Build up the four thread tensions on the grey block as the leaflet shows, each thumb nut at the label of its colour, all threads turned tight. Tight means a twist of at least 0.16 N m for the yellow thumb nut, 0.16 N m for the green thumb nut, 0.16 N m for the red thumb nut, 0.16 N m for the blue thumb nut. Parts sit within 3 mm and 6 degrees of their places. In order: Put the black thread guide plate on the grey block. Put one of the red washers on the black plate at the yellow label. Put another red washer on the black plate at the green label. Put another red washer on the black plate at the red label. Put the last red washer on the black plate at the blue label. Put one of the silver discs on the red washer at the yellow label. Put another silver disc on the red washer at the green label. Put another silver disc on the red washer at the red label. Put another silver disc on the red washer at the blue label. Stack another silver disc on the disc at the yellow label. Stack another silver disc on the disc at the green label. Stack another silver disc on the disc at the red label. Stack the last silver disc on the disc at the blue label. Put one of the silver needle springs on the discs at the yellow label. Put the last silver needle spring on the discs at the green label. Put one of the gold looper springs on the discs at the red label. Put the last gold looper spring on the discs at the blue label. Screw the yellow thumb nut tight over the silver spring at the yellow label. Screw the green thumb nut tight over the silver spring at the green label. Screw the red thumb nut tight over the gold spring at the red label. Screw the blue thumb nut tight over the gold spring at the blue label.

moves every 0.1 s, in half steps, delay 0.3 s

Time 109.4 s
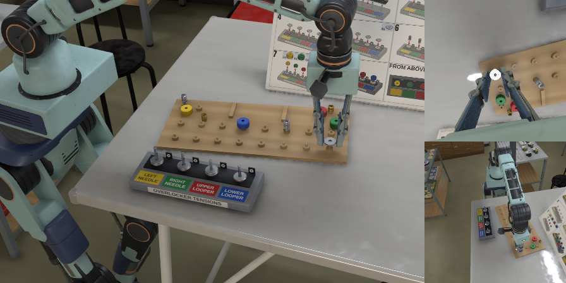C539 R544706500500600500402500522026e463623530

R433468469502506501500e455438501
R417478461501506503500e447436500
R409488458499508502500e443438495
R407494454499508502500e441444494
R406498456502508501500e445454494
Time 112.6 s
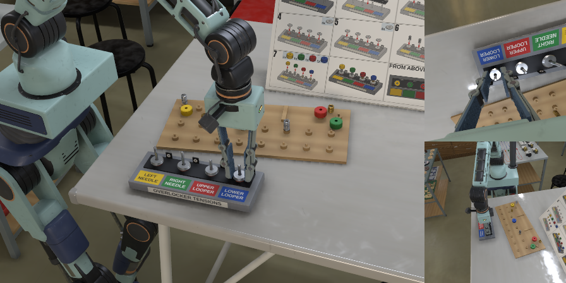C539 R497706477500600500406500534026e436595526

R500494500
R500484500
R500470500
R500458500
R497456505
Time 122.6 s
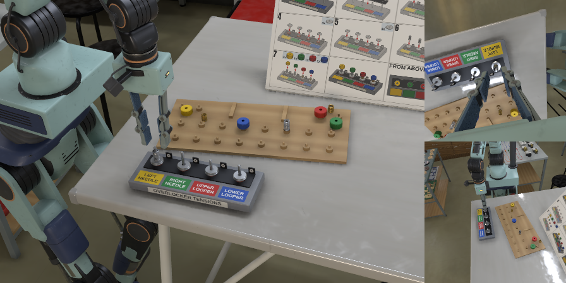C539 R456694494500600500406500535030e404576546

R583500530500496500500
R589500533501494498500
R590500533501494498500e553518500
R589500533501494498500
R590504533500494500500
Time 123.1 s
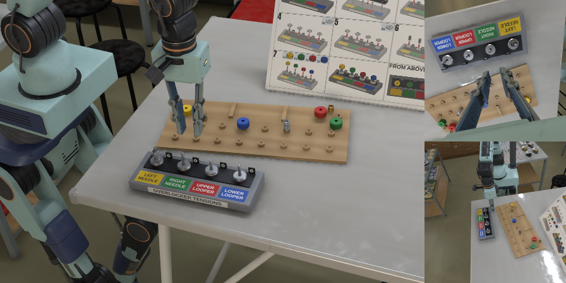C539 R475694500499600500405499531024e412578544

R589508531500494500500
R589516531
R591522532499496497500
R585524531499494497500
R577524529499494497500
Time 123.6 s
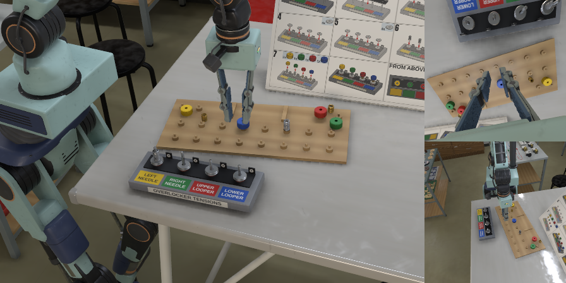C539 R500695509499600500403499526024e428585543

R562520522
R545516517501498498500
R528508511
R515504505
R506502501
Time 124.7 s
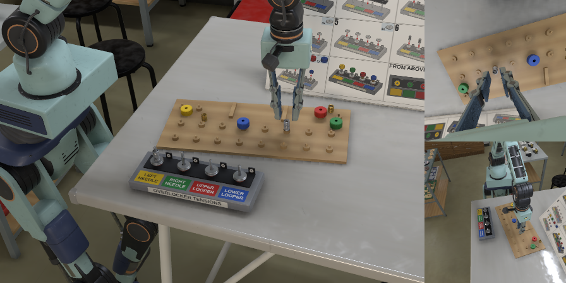C539 R524702518500600500402500522024e447598542

R498530499
R498526499
R500518500
R500514500
hold
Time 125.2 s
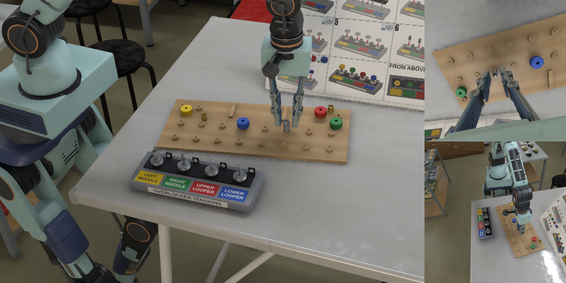C539 R524707518500600500402500522024e448599542

R500502500
R500500500500500500484
hold
hold
hold
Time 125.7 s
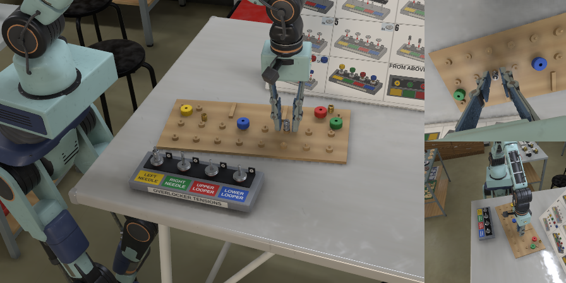C539 R524710518500600500402500522024e449600542

hold
R500500500500500500495
hold
hold
R500490500
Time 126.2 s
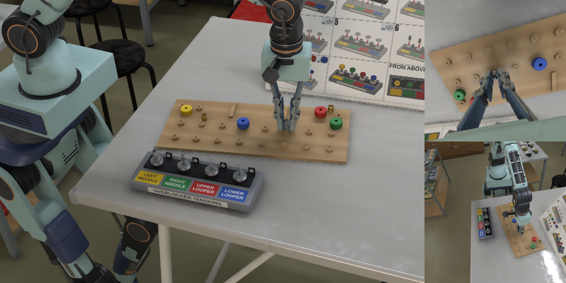C539 R524710518500600500402500522012e449600542

R500480500
R500470500
R498464499
R490458493
R475456486500502500500
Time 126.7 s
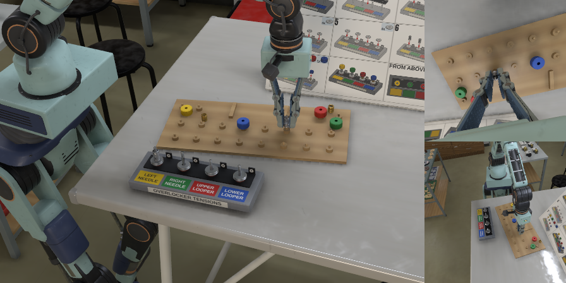C539 R524707518500600500402500522012e448599542

R454462476500504500500
R436470466500504500500
R424480456500506500500
R415488451501506503500
R410494451501506503500
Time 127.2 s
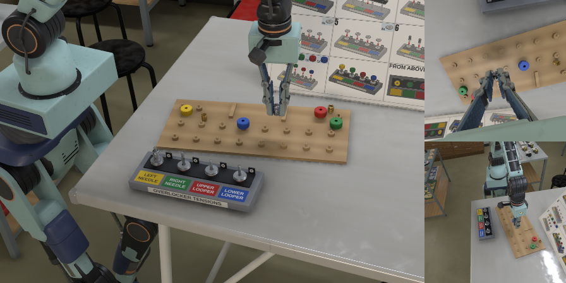C539 R516696514501600500403501524012e441593542

R408498451499506502500
R410500451500506500500
R415500451500506500500
R416500452499506502500
R421500456499506502500
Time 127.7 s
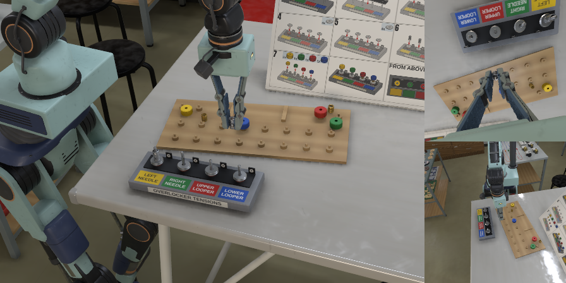C539 R492694501501600500404501529012e426584540

R435500465
R453500474501504503500
R473500483
R486500491
R493500497
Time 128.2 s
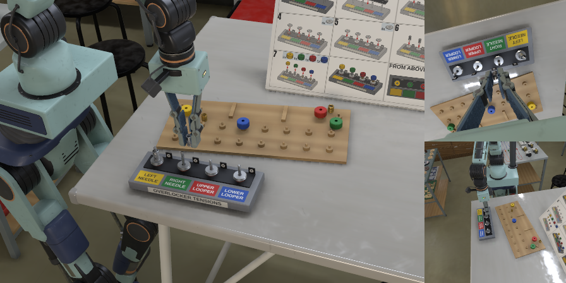C539 R472694489501600500406501533012e414580540

R496500498
hold
hold
hold
R500506500
R499514502498500499500
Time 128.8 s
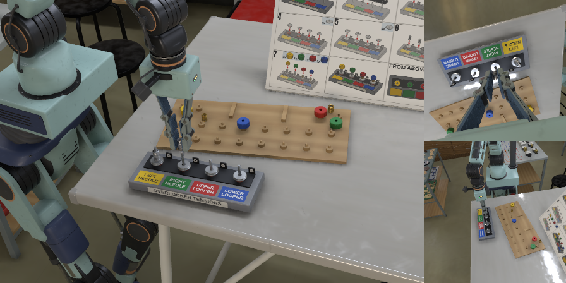C539 R469694487500600500406500534012e413579539

R499518502e510502502
R500520500
R502526501
R500530500
R500526500
R500520500
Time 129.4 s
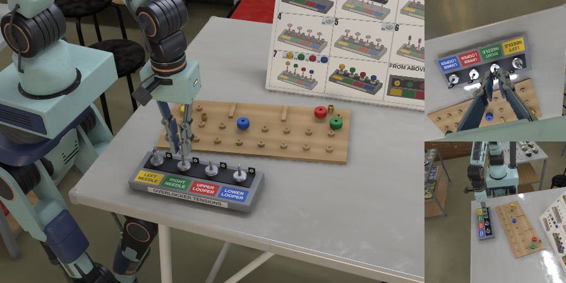C539 R469697488500600500406500534012e415580539

R500514500
R500508500
hold
hold
hold
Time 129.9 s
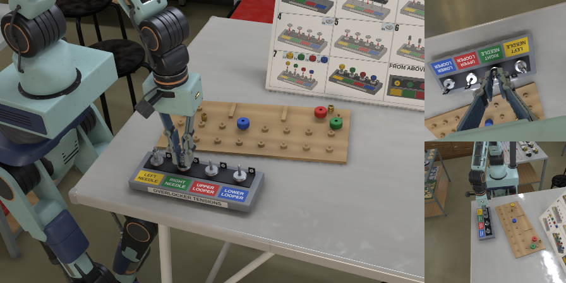C539 R469704488500600500406500534012e418581537

R500500500500500500510
hold
hold
hold
R500496500
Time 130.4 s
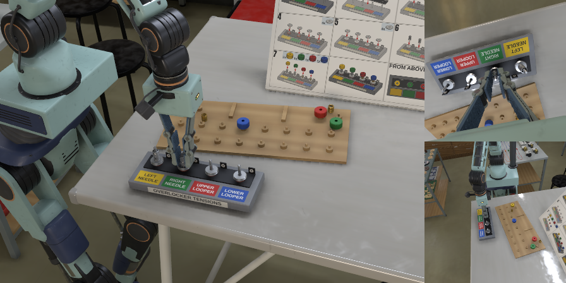C539 R469704488500600500406500534019e418581537

R500486500
R500474500500500500507
R500464500
R502464505
R503470517
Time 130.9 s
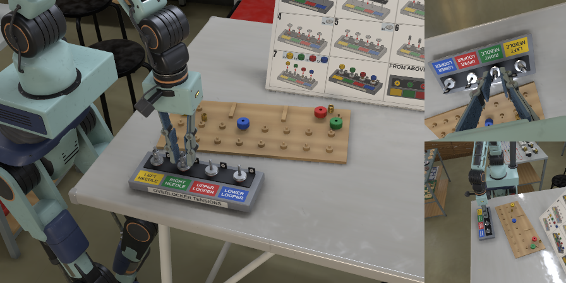C539 R469702488500600500406500534022e417581538

R507480536
R511488556502498501500
R516498574500498500495
R517506585500498500500
R519510591500496500500
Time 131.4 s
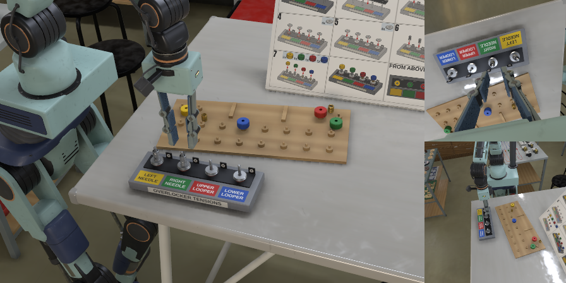C539 R470694493500600500406500534030e413579542

R519518591
R518522588502498501500
R517526585502498501500
R515522571
R511518556503498499500
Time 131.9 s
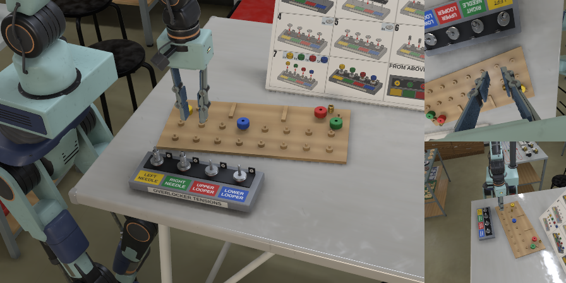C539 R474696514500600499405501532030e410577549

R508512539
R505506522
R502502510
R500502504
hold
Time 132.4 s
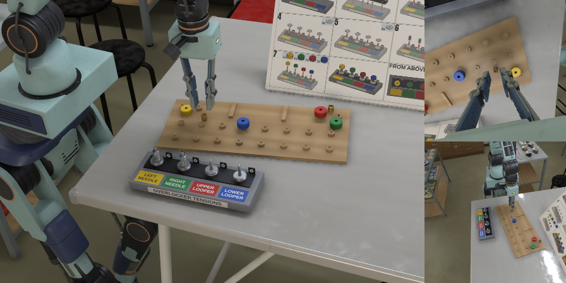C539 R478702533500600500405500530025e412577551

hold
hold
R500516500
R500532500500498500500
R501538498
R501532498
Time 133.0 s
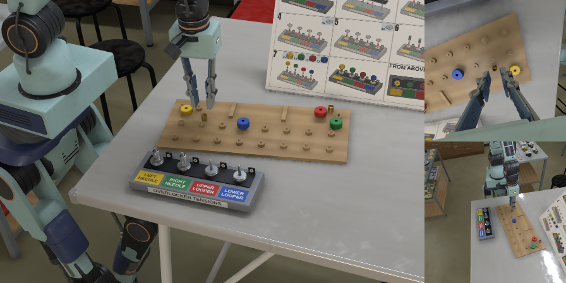C539 R478702534500600500405500530025e412577552

R500522500
R499516502
hold
R500504500
hold
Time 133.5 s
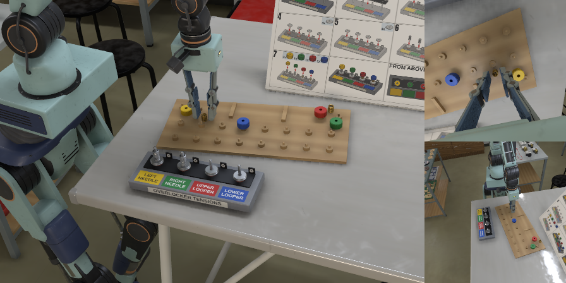C539 R478710534500600500404500530025e417579550

R500500500500500500484
hold
hold
hold
hold
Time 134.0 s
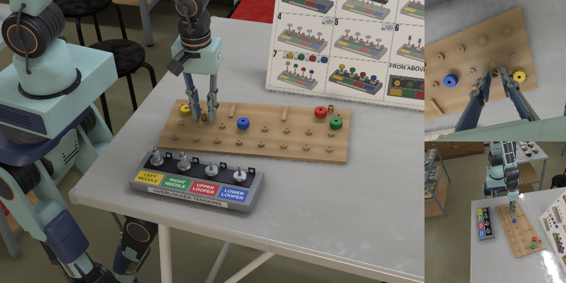C539 R478712534500600500404500530023e418579550

R500500500500500500495
hold
R500500500500500500504
hold
hold
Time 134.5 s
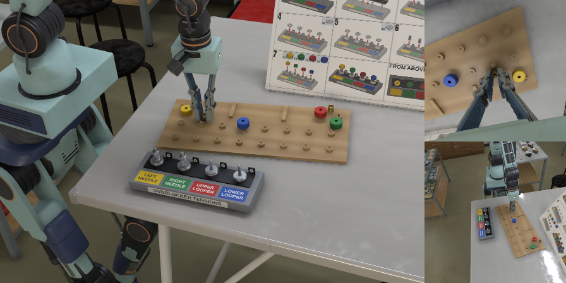C539 R478712534500600500404500530012e418579550

hold
hold
R500488500
R500476500
R500466500
R501460498
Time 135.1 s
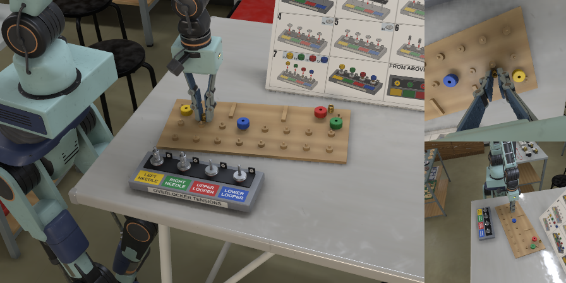C539 R478711534500600500404500530012e418579550

R501456487
R502452472
R504458449500502500500
R507464428
R508478411499504502500
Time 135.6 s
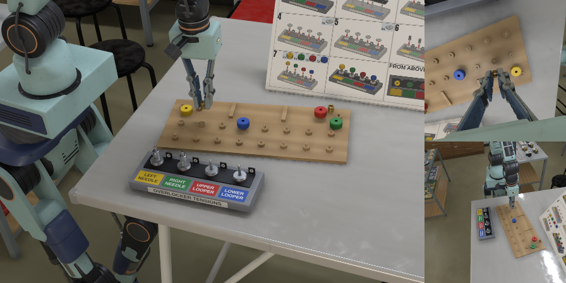C539 R479701532501600500404500530012e412577551

R509488400
R510496399
R510498399498502499500
R508500402498504499500e532518469
R508500411
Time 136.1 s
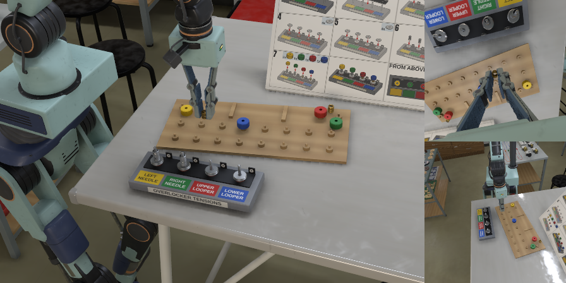C539 R481694510500600500405500532012e413578547

R506500430498502499500
R503500446
R503500466
R504500482
R503500495
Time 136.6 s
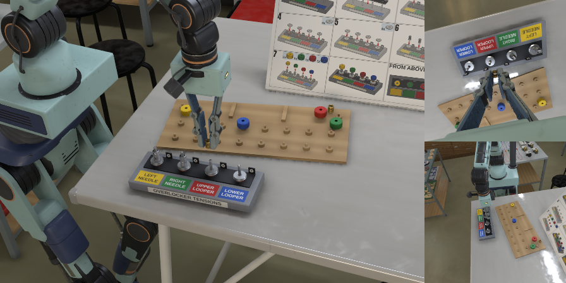C539 R482694487500600500406499534012e422583537

hold
R500500500
hold
R500500500
hold
R500502500
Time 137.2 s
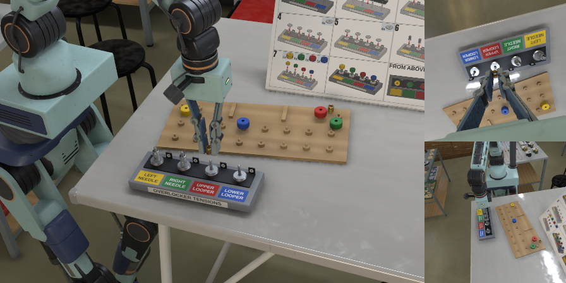C539 R483694483500600500406500534012e423584535

R500514500
R500526500
R500528500
R500524500
R500522500
R500520500
R500518500
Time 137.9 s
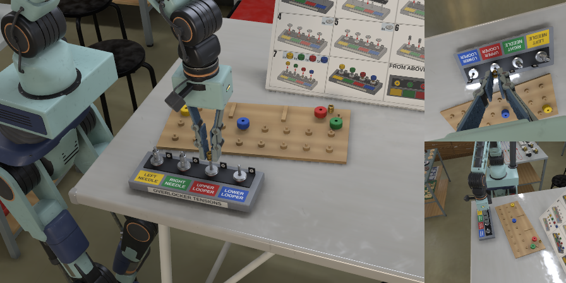C539 R483698483500600500406500534012e425585534

R499516502
R500510500
R500506500
hold
hold
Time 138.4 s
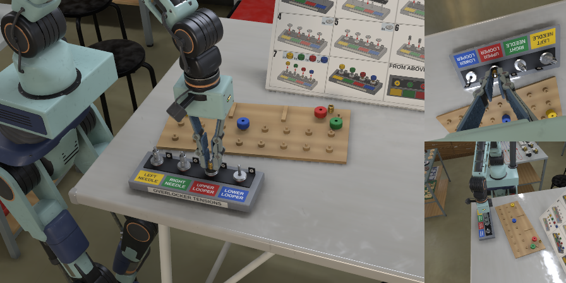C539 R483703483500600500406500534012e427587532

hold
R500500500500502500510
hold
hold
hold
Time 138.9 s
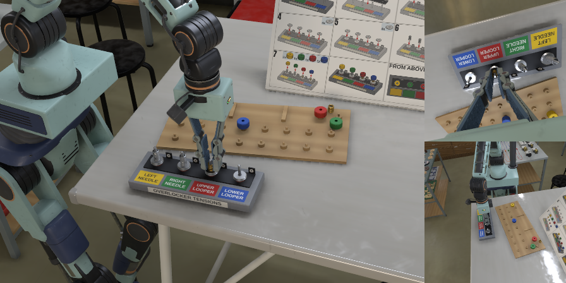C539 R483704483500600500406500534012e427587532

R500494500
R500484500
R500474500500500500508
R500466500
R505464504
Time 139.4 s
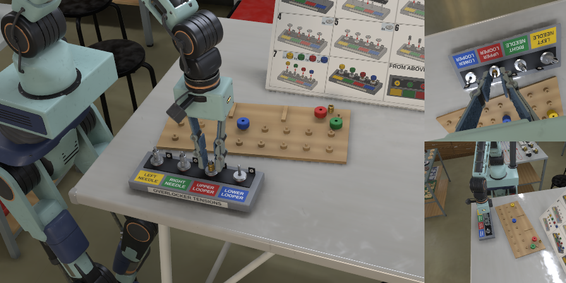C539 R483703483500600500406500535022e427587532

R515470511
R531480523
R550488539
R565496550500500500495
R577500558
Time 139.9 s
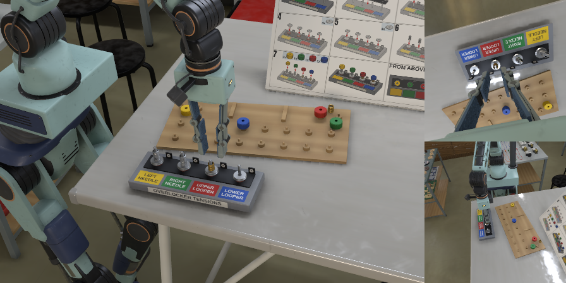C539 R485695485500600500406500535030e424585535

R579500561500502500500
R581500562
R579500561e545524521
R581502562
R581504562501502498500
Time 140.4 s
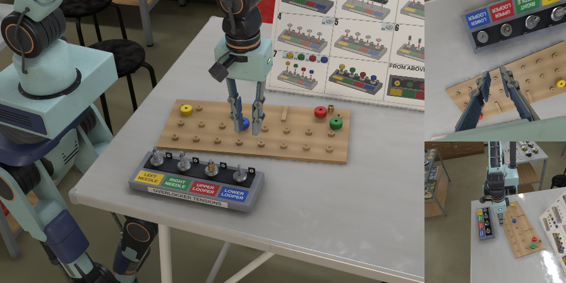C539 R504694499500600500407500536025e432588538

R578506561
R579510561
R579518561
R578524561500502500500
R573524556
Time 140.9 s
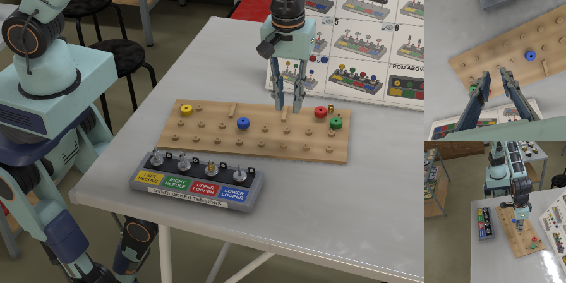C539 R526695517500600500407500537025e446597543

R564522548
R548518538
R534512527
R521506516
R510502507
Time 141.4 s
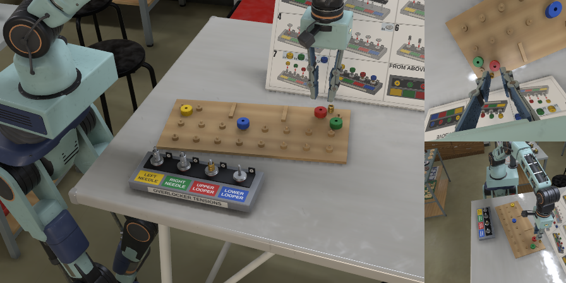C539 R546701532499600500407499538025e461612547

R504502502
hold
hold
hold
R501516498
